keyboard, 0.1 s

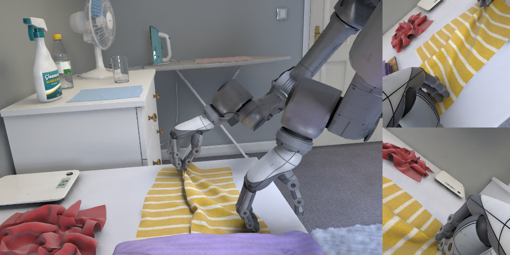R -47 357 823, -21 98 -2, -98 -21 -4, 0, tips 18 45 133, 26 56 136, 9 57 136, -11 52 132. L 145 362 569, 25 97 0, 97 -25 -2, 72, tips 11 -7 134, 25 -95 136, 7 -95 135, -12 -95 131. Base. Camera 581, -2 29 96, 100 6 0

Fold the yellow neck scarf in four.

R> d3 L> d4 x1
